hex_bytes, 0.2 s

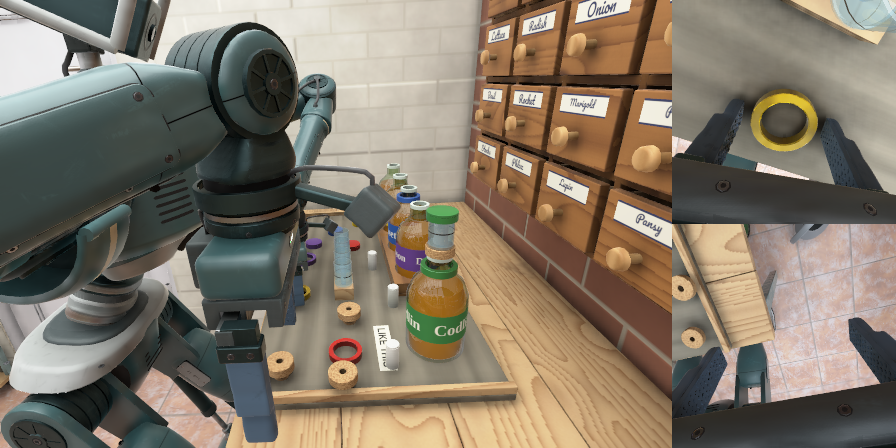R -62 209 228, 0 100 0, 0 0 -100, 110. L -105 416 654, 0 100 -1, 18 -1 -98, 70. Base. Camera 443, -2 38 93, 100 5 0

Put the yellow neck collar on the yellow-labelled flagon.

80080080080080080000080080080580080080087B800800800
